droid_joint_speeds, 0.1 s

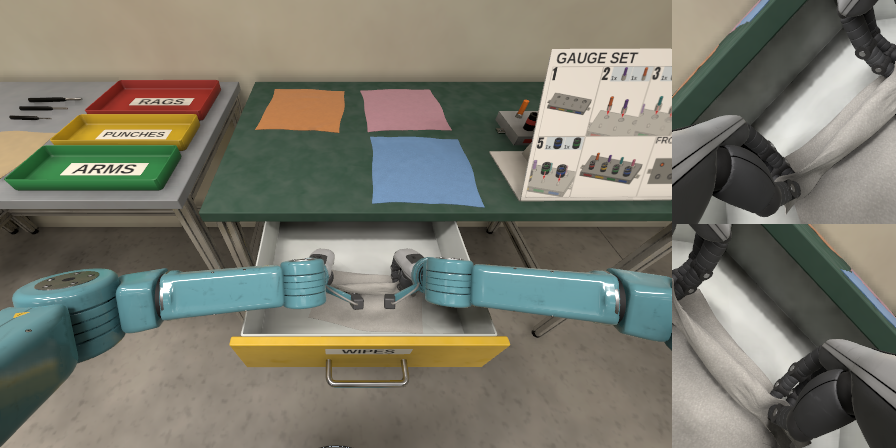R joints 66 40 -94 107 18 -63 82, 492 -145 732, 1 0 -100, 100 9 1, 0, tips 15 43 122, 23 55 125, 4 56 124. L joints 62 20 -89 97 15 -75 82, 492 26 732, 2 0 -100, -100 8 -2, 0, tips 15 -42 123, 18 -56 125, 4 -54 124. Torso joints 259. Base. Head 0 49. Camera 166 0 1310, 66 0 -75, 0 -100 0

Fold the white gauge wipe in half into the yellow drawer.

[0.20, 0.05, 0.13, 0.15, 0.30, -0.15, -0.17, 1.00, 0.000, 0.000, 0.000, 0.000, 0.000, 0.000, 0.000, 0.000, 0.000, 0.17, 0.02, 0.16, 0.13, 0.23, -0.17, -0.16, 0.99, 0.000, 0.000, 0.000, 0.000, 0.000, 0.000, 0.000, 0.000, 0.000, 0.000, 0.000, 0.000, 0.00, 0.00, 0.00]
